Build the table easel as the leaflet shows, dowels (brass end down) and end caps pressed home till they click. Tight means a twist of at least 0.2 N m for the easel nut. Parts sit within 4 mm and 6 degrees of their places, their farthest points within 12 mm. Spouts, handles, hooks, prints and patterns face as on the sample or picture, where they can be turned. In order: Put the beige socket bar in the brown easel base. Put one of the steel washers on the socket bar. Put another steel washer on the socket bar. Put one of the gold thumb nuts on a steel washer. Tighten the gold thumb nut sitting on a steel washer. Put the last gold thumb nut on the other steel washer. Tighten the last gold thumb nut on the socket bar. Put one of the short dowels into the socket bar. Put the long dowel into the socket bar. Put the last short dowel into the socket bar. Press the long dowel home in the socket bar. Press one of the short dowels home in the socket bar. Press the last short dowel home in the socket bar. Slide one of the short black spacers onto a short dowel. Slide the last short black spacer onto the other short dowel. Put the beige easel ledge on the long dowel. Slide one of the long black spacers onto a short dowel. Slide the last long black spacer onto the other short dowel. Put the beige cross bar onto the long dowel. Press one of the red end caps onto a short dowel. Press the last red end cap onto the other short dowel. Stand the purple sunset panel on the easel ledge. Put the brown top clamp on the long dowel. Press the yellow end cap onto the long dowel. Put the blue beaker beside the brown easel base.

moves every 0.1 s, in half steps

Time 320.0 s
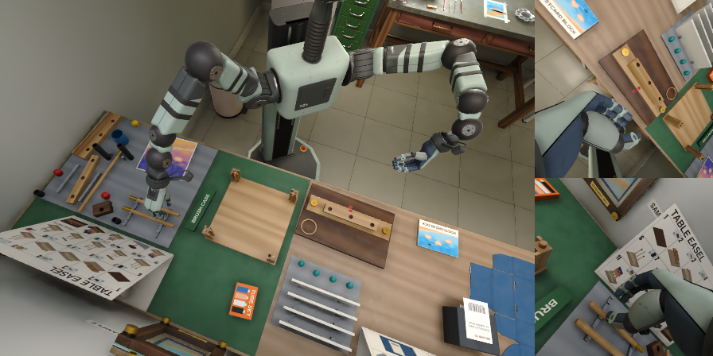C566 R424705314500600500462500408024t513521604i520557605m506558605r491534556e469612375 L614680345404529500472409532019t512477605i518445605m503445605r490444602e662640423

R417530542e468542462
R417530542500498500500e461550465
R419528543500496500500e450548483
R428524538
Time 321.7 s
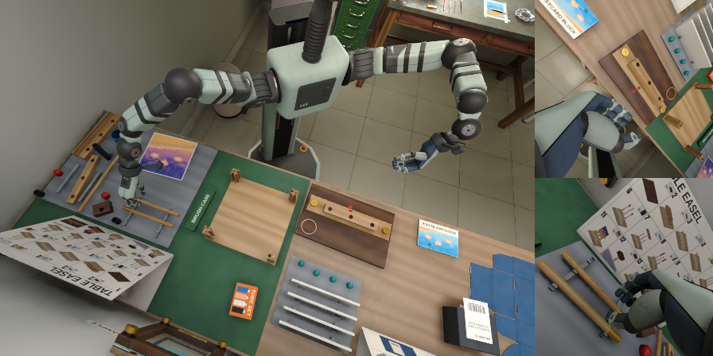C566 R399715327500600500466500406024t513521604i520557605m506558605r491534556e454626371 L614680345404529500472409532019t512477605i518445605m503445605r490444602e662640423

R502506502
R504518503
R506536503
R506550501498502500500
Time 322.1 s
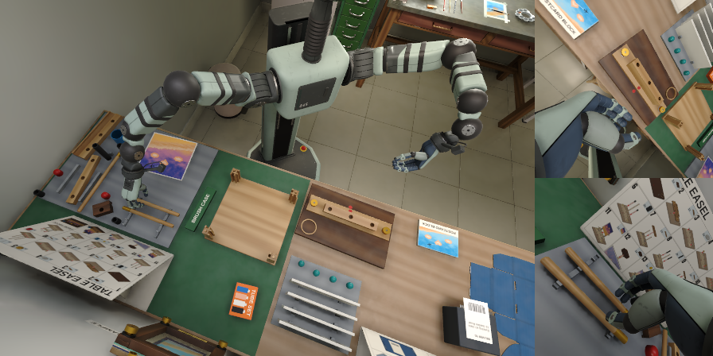C566 R399719327500600500466500406024t513521604i520557605m506558605r491534556e453628370 L614680345404529500472409532019t512477605i518445605m503445605r490444602e662640423

R506556501
R506552503
R506540503
R504530503
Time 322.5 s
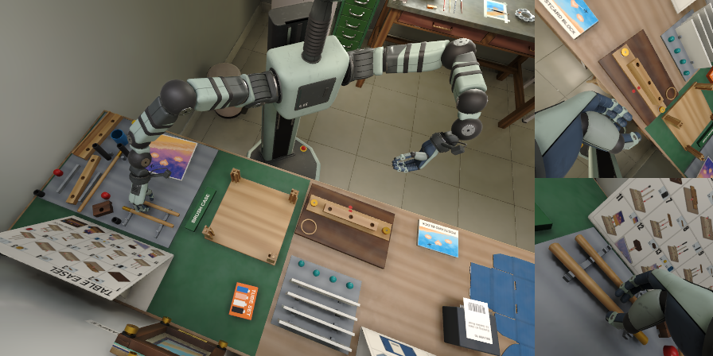C566 R400731327500600499465500406024t513521604i520557605m506558605r491534556e450634369 L614680345404529500472409532019t512477605i518445605m503445605r490444602e662640423

R502518500
R502510502
R502504502
hold
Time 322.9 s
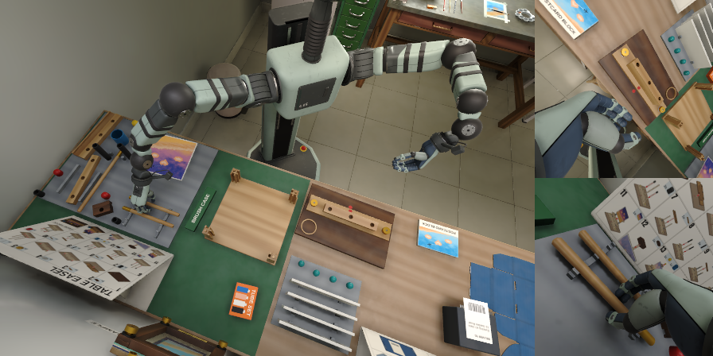C566 R400733326500600499465500406024t513521604i520557605m506558605r491534556e448636368 L614680345404529500472409532019t512477605i518445605m503445605r490444602e662640423

hold
Rt500501500i500498500m500499500
Rt500504500i500495500m500496500
hold
Rt500504500i500495500m500496500
Rt500504500i500495500m500496500
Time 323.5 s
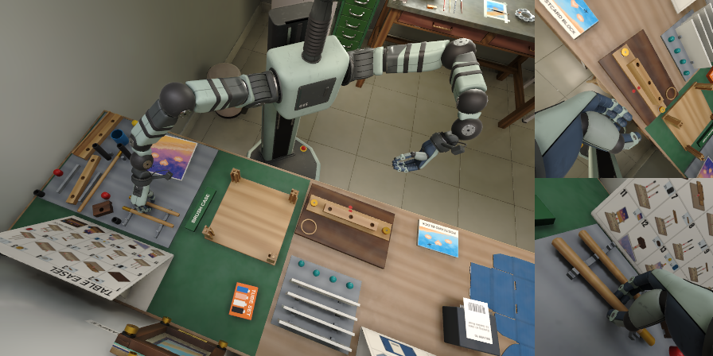C566 R400733326500600499465499406017t513524604i520553605m506554605r491534556e448636368 L614680345404529500472409532019t512477605i518445605m503445605r490444602e662640423

Ri500495500m500496500
Rt500503500i500494500m500496500
Rt500499500i500500499m500496500
Rt500502500i499497499m500499500
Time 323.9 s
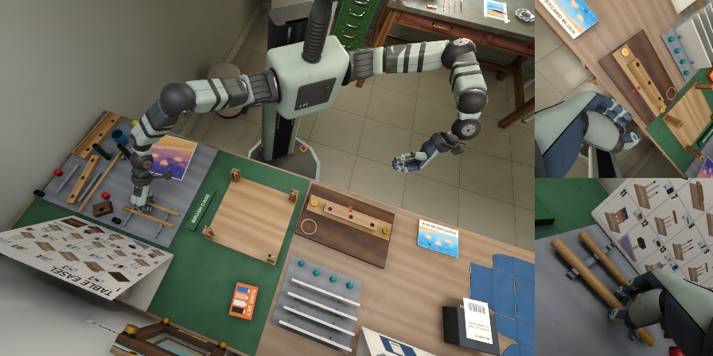C566 R400733326500600499465499406011t513526605i520550606m506550605r491534556e448636368 L614680345404529500472409532019t512477605i518445605m503445605r490444602e662640423

Rt501507498i499495498m500498499r500500499
Rt501512496i499493498m499496498r500500497
Rt501513496i499492498
Rt501513496m499494497
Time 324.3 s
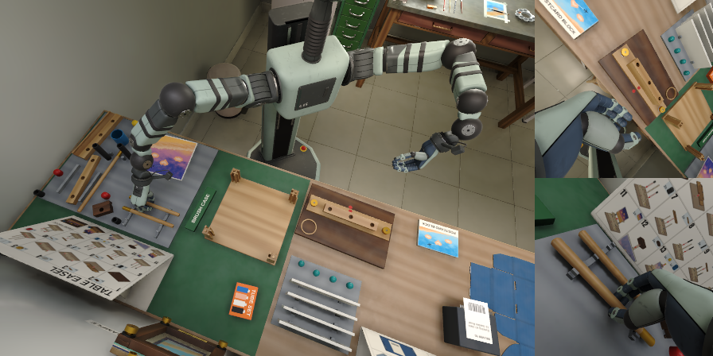C566 R400733326500600499465499406009t513528604i520549606m505550605r491534554e448636368 L614680345404529500472409532019t512477605i518445605m503445605r490444602e662640423

R500492502i498492497r500500498
R500486502r500500498
R502474502i498492497m500495498r500500498
R501466504
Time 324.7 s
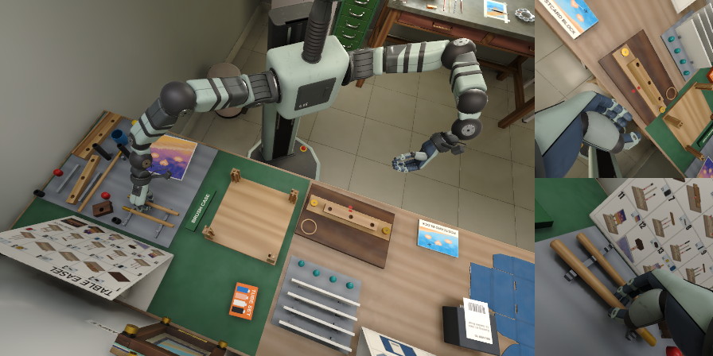C566 R400731326500600499465499406009t513527604i520549606m505549605r491534551e449634368 L614680345404529500472409532019t512477605i518445605m503445605r490444602e662640423

R501466504r500500498
R502474502
R502486502
Rr500501498
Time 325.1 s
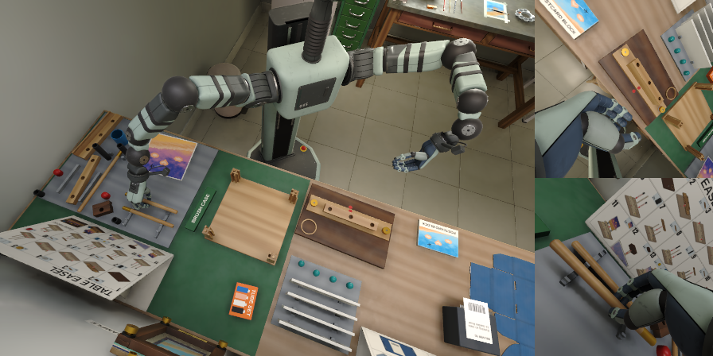C566 R400726327500600499465499406009t512528604i520549606m505550605r491534550e451631369 L614680345404529500472409532019t512477605i518445605m503445605r490444602e662640423

hold
R500498502
R502496502
R510492500500500498500r500501499
R523484496499500496500
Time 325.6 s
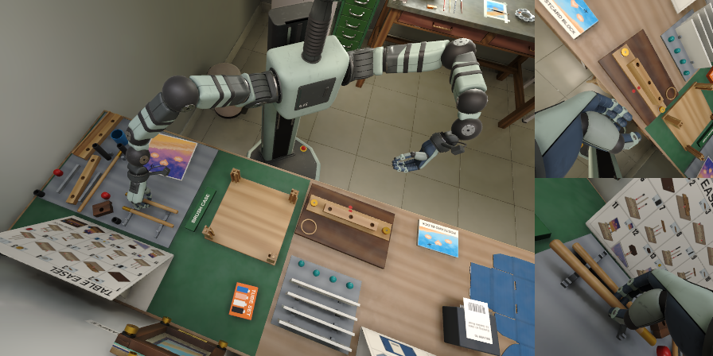C566 R402725326501600500465500406009t512528604i520549606m505550605r491535548e452631369 L614680345404529500472409532019t512477605i518445605m503445605r490444602e662640423

R541470489497500491500
R558458484496502487500
R572450480495504485500
R581446480495504483500e553458499
